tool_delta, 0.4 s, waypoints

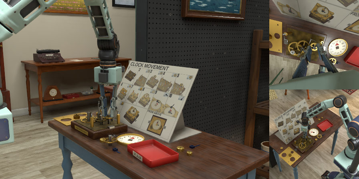R -103 310 1121, 0 100 1, 93 0 -37, 24. Base. Camera 395, 0 19 98, 100 -1 0

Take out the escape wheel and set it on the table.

R500500500500500500485 B500500500
